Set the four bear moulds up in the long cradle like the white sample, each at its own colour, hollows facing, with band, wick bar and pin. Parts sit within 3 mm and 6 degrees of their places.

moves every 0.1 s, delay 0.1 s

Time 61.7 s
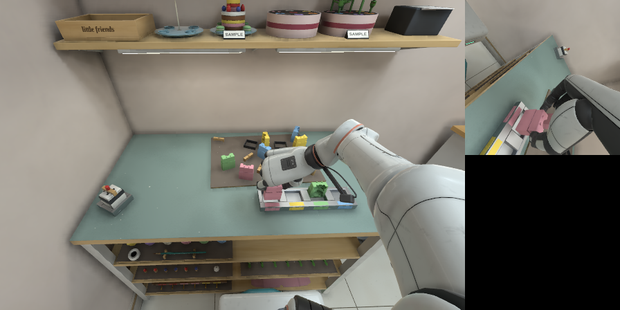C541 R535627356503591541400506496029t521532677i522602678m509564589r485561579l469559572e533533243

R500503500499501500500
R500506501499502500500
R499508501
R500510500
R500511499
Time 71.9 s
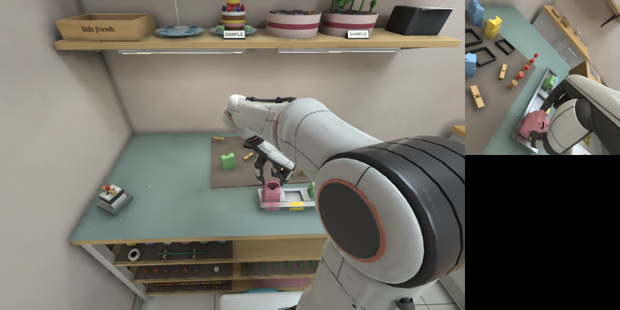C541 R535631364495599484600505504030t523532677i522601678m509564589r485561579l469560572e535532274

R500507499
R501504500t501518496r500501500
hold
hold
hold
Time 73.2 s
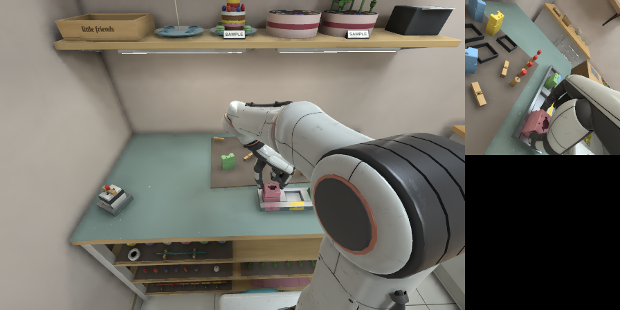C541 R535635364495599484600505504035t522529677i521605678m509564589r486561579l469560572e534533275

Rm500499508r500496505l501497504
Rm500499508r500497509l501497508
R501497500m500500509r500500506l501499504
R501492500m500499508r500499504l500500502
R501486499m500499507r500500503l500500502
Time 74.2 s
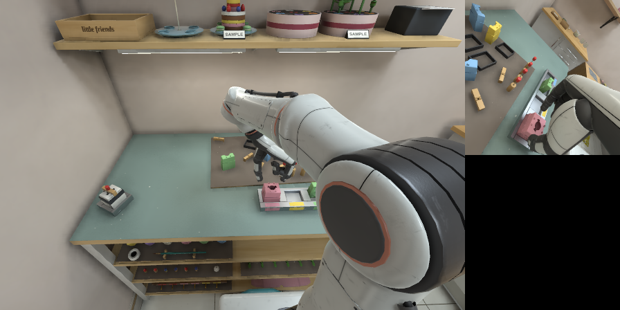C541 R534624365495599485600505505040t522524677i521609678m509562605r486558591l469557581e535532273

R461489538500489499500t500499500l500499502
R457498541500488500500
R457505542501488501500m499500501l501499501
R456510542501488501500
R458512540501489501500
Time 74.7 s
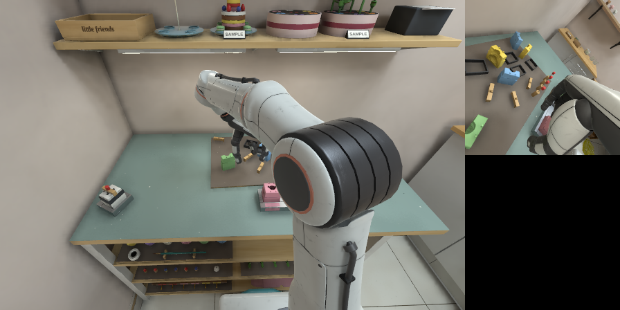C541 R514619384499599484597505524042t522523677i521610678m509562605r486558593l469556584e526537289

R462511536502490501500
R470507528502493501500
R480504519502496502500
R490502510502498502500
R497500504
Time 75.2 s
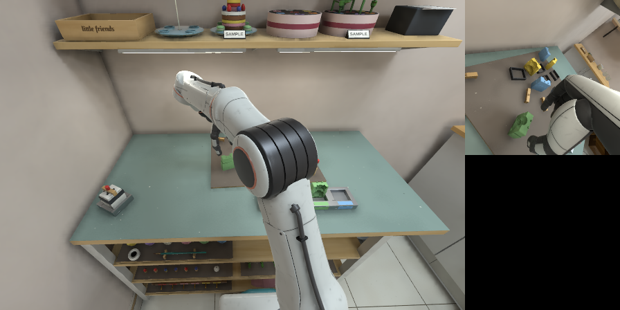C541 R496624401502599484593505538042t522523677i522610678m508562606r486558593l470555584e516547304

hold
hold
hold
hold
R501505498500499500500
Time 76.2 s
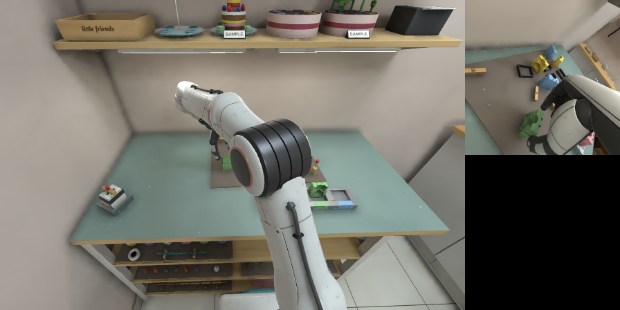C541 R495633402501599485592505539040t522524677i522609678m508562606r486558593l470555584e515547305

R501504499t500506500i500495500
R501501499t500501500i500499500
Rt500505499i500496499m500500499
Rt500511498i501488498m501500496r500500496l500501497
Rt501517496i502482496m501500495l501500496
Rm500500495r500500496l501501496
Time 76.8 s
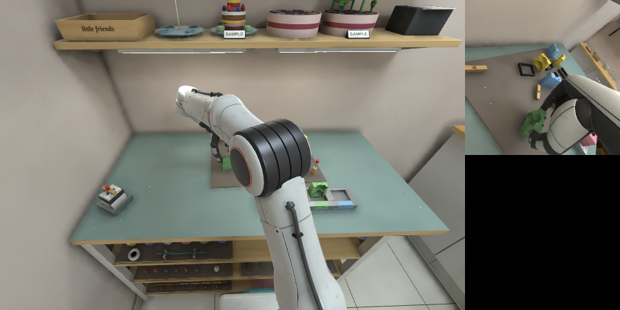C541 R495635402501599485592505539030t522531677i522602678m509562604r486558593l470556584e515548305

Rt501518496i502482496m500500495r500500496l501501496
Rm500500496r500500496
R501498499i501483497m500500496r500501496l500501497
R501494499m500500496r500501496l500501497
R502488499
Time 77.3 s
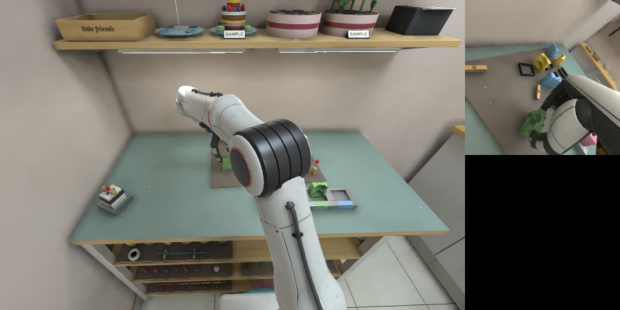C541 R495635402501599485592505539029t522532676i522601678m509562597r486558586l470557577e515548305

R509481495500501500500t501517497m500500496r500501496l500501497
R518474489500502500500m500501496r499501496l500501497
R532468480500504500500
R543466472500506500500m500502498r499502498
R548468465499506500500
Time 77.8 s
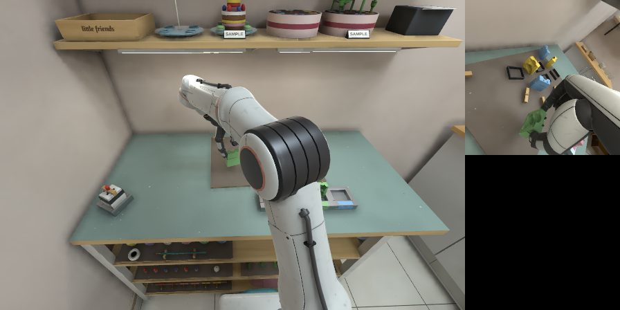C541 R502624398501599485593505536029t522532676i521601678m509563590r486559581l469559573e520543299

R549473461499506500500
R550479458498507499500
R549484456498507499500
R549490453498507499500
R549496452498507498500
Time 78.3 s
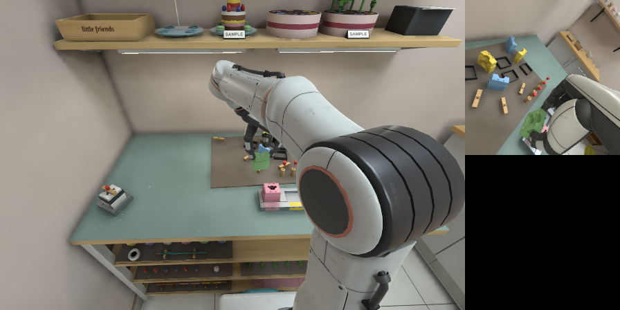C541 R528611377497599485597506524030t522532676i521601678m509564590r485560580l469559573e533533276

R552503455498507498500
R554509460498507499500
R557517468498507499500
R558523479499506498500
R556527493500506498500
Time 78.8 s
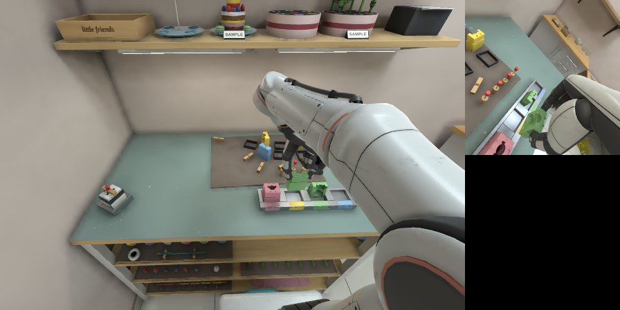C541 R557614356495599485599507512030t522532676i521601678m509564590r485560580l469559573e540531255

R549528504500505498500
R534522509501503498500
R521514508501502498500
R509505505
R503502502
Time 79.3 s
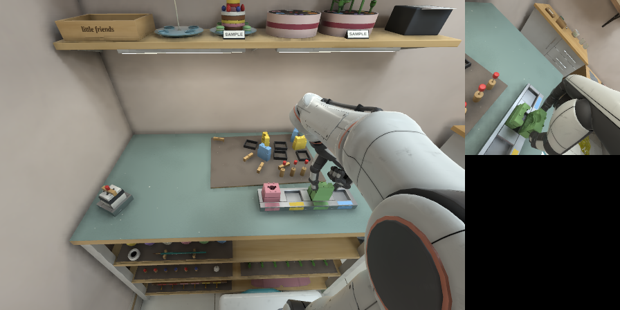C541 R579626356494599486600507504030t522532676i521601678m509564590r485560580l469559573e539531260

hold
hold
hold
hold
R499501503
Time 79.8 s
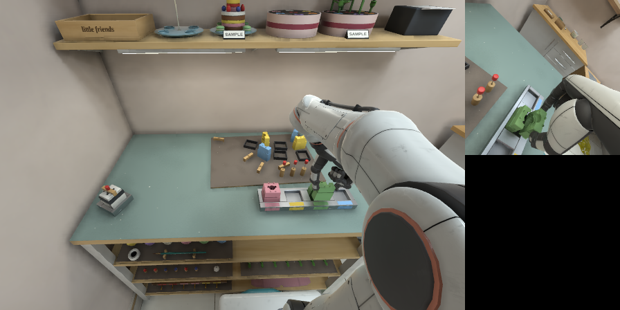C541 R579627357496599486600505504030t522532676i521601678m509564590r485560580l469559573e539531261

R499502505501499499500
R499504505
R499506504
R499508502
R500509500
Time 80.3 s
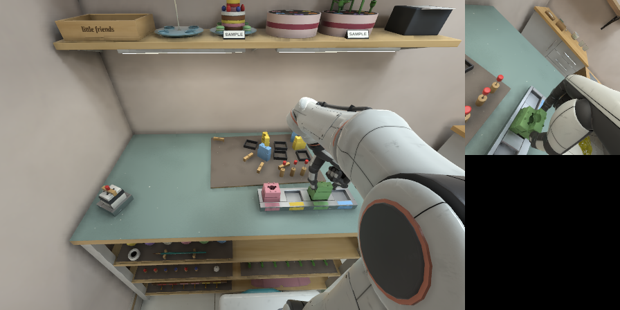C541 R579629359497599487600504505030t522532676i521601678m509564590r485560580l469559573e539531263

R500510499t500517497i503482496m500500499r500501499
R500510500
R500508500
R500505500
hold
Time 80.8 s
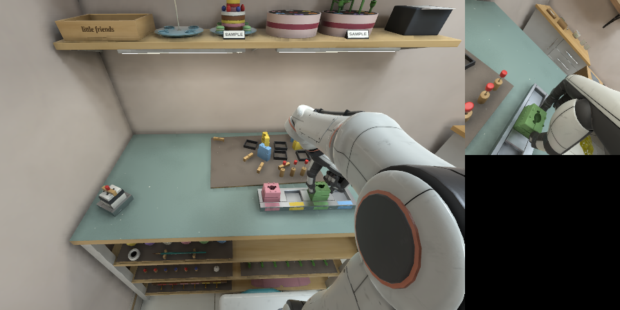C541 R579634359497599487600504505030t521531677i522601678m509564589r486561580l469559572e539531265

hold
R500500499
hold
Rt500513498i501487498
R500500500t500504499i500495499
Rt500499500i500501500
Rt500499500i500501500
Rt500498500i500502500
Rt500498500i500502500
Rt500497500i500503500
hold
Ri500501500m500498507r500498506l500500504
Rm500497510r500498505l500498504
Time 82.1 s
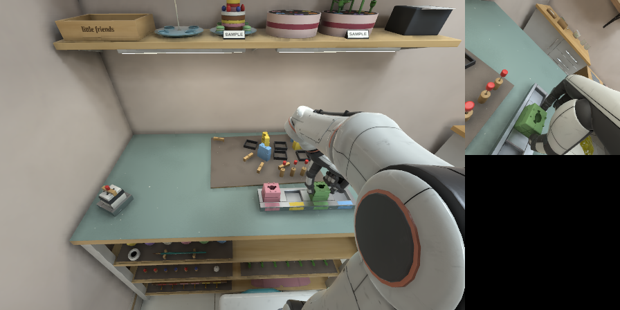C541 R579635359497599487600504505037t521527677i521606678m509564589r486561580l469559572e540531265

Rm500498511r500497510l501497508
R500495499m500500509r500500506l501499505
R500489499m500501507r500500505l500500504
R500483500r500500503l500500502
R500479501t500498500i500502500r500499504l500500502
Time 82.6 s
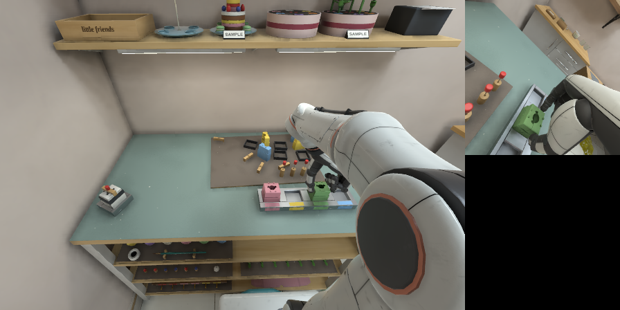C541 R579632359497599487600504505036t521527677i521606678m509562604r486559590l469557581e539531264

R497475504501502500500t500496500i500504500r500500502l501500502
R492475511502506500500r500499502l501500502
R484478524504511500500
R476482537506515500500l501499501
R471489543507517500500l501499501
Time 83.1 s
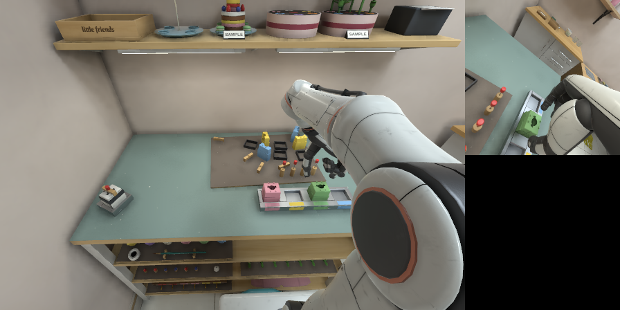C541 R574619367496600493600504493042t521523677i521610678m509562605r486557594l470556584e539531266

R469495545507519499500
R468500545508519499500
R467504545508519499500
R468507543508518498500
R468510542508518497500
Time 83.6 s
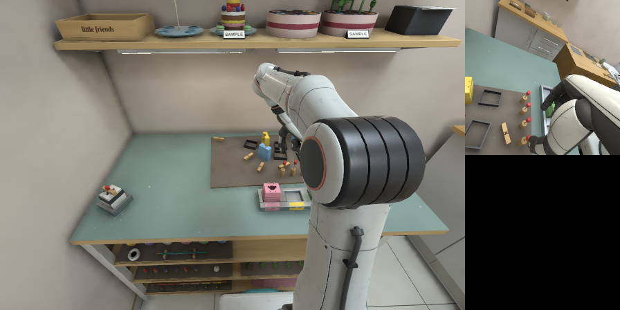C541 R556618392499600507591504459042t521523677i521610678m509562605r486557594l470555584e536537292

R467511542509517496500
R467511540509516496500
R469509535508514496500
R473508530508512496500
R481506521506508497500
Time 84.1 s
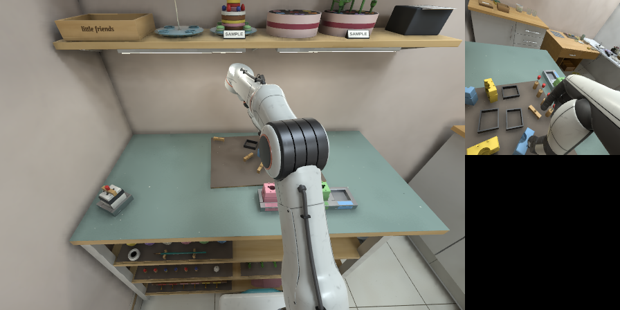C541 R539623413512597519575504434042t521523677i521610678m509562605r486557594l470555584e527553316

R489503512504504498500
R496500505
R500500501
hold
hold
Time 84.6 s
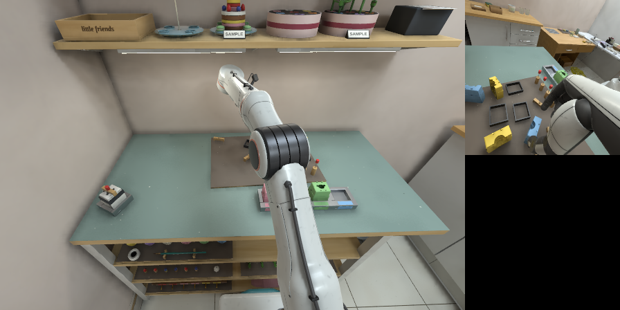C541 R535624418516596523571504430042t521523677i521610678m509562605r486557594l470555584e523560323

R500504500
R500510500
R500518500501500501500
R500522499t500504500i500497500
R501518499t500506500i500491500
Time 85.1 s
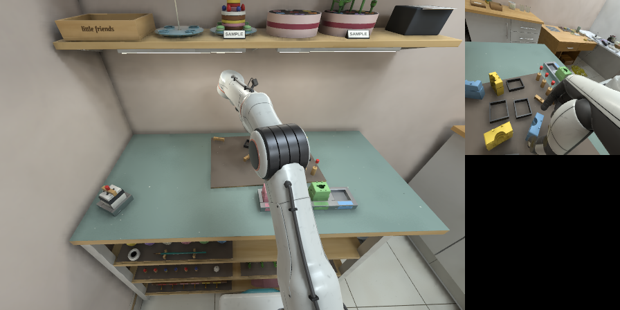C541 R535630419516596523571506430042t521523677i521610678m509562605r486557594l470555584e523560323

R501512499500500500500i500495500
Rt500505500i500495500
R500501498t500505500i500499500
hold
Ri500496499
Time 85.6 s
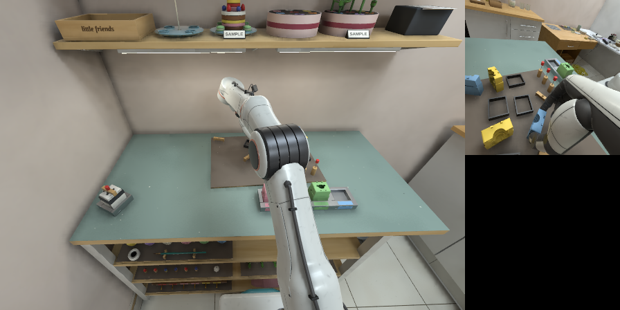C541 R535635419516596523571506430031t521530677i521604678m509562605r486557594l470555584e523561324

Rt501508498i501489498m500500497r500501497l500501497
Rt502515497i502483497m500499495r500500496l501500496
Rt502516497i502483497r500500496l501501496
Rt501517497i502482497m500500495r500500496l501501496
R501498500m500500495r500500496
R501494500r500500496l500501497
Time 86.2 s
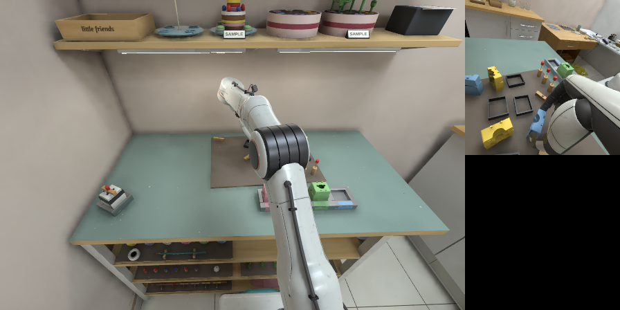C541 R535635419516596523571506430029t521531676i522601678m509561600r486557589l470557580e523561324

R502488498t501518496m500500496r500501496l500501497
R508478494500497500500m500500496r500501496l500501497
R517468489500494500500
R529463481500490500500t501516497i501484496m500501496r499501496l500501497
R540463475500487500500
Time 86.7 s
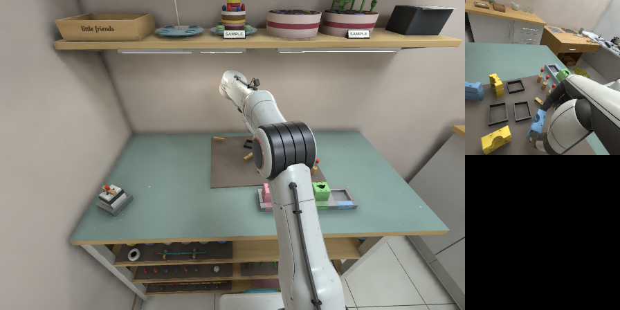C541 R538626417515596524574506433029t521532676i522601678m509562593r486558583l470558575e525556319

R546466471500485500500t501515497r499501497l500501498
R548471469500485499500t501516497m500502498r500502498
R551477467500485499500t501517497i502483497
R552484467499485499500r500502499
R552491466499485499500i503483496r499502499
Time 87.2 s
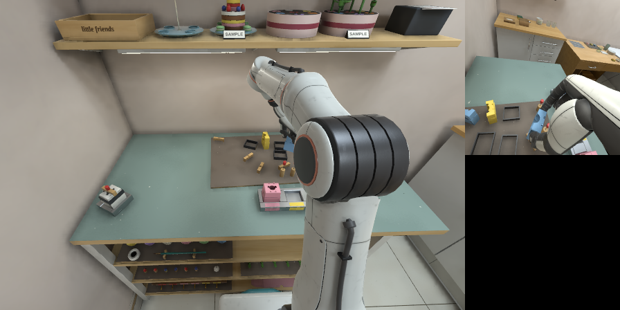C541 R563610402507596528590507457030t521531676i521601678m509564589r486560580l469559573e536537291

R551497464500485498500
R548505460500486498500t501516497i503484497
R544512458500487499500
R539520456499487499500t501517496i502483496
R532525455499488499500
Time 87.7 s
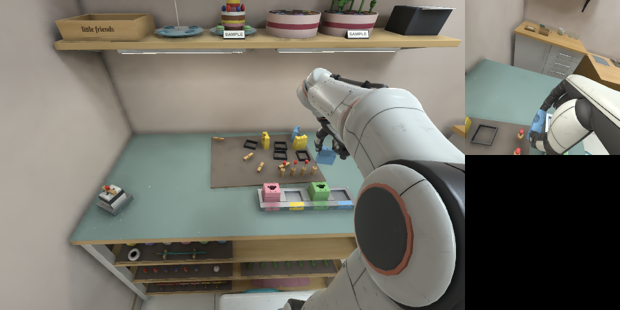C541 R589611383498596529599507484030t521531677i522601678m509564589r485561579l469560572e540531264

R524529455499490499500
R517529460499492498500
R510524470499494498500
R505515481499497499500
R502507491
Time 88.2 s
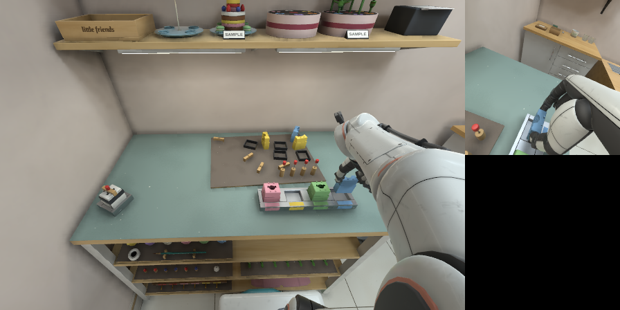C541 R601625361494596528600506503030t521531676i522601678m509564589r485561579l469559572e533532247

hold
hold
hold
hold
hold
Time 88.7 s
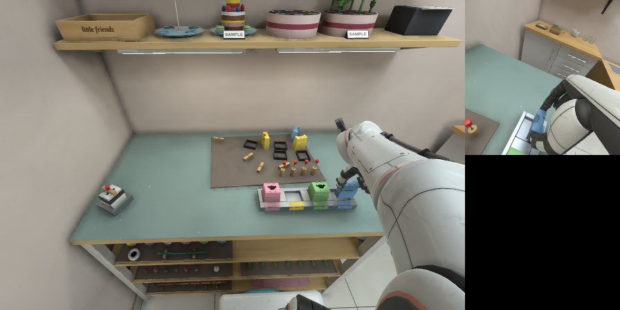C541 R601627359494596527600505504030t521531676i522601678m509564589r485561579l469559572e533533246

R500500500
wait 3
R499503501
R499507502500501501500
R499510501
R500510500
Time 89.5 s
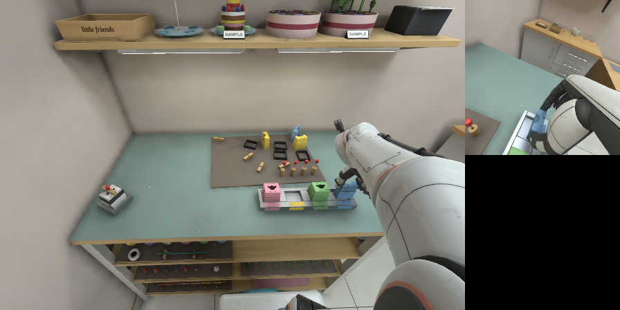C541 R601629360493596527600506503030t521531676i522601678m509564589r485561579l469559572e533532247

R500511500
R500510500
R500507500
R500505500
hold
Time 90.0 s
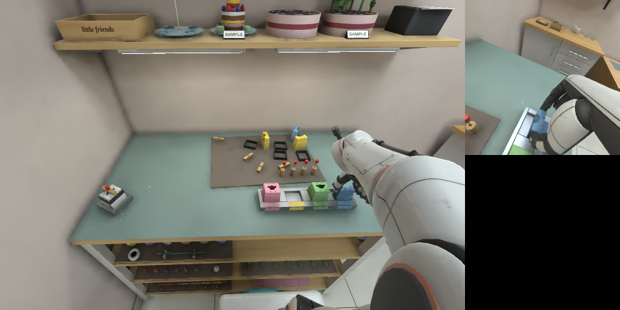C541 R601634360493596527600506503030t521531676i522601678m509564589r485561579l469559572e534532249

hold
Rt502513498i501488498
Rt500505499i500496499
Rt500499500i500501500l500500501
Rt500499500i500501500l500500501
Rt500498500i500501500l501500500
Rt500498500i500502500l501500500
Rt500498500
hold
Ri500501500m500498506r501497504l501498503
R500495500i500501500m500497510r501496505l500499505
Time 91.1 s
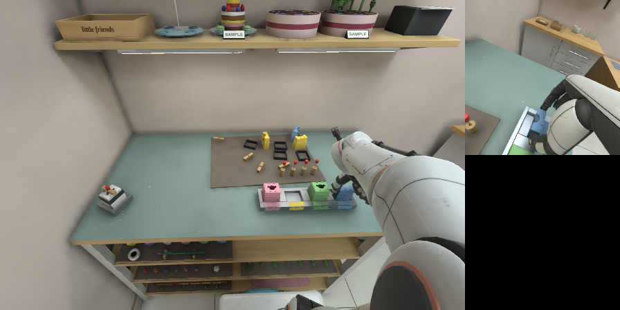C541 R601635360493596527600506503036t521528676i522604678m509564589r485561579l469560573e534532249

R500489499m500498512r500497509l501497507
R500483499m500500509r500500506l500499503
R500479501500499500500t500497500i499503500m500500507r500500504l502497505
R500474505500498500500t500495500i499505500r500500503l501498504
R498472511499495500500i500504500r500500503
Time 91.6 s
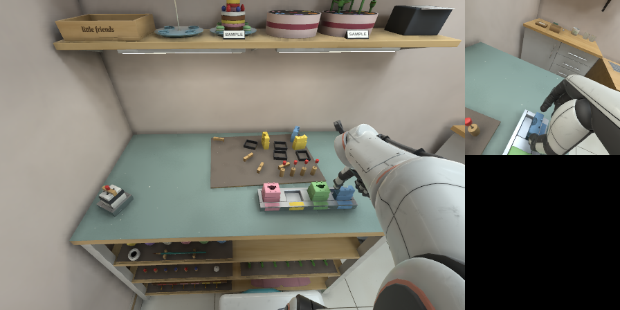C541 R601628360493596527600506503036t521527676i522606678m509562603r486558588l469556580e533532247

R495475527499490500500r500500503l500500502
R492482543498485500500r500500503l500501502
R490490553497482499500
R489494555498481499500
R488497556499480499500l501500500
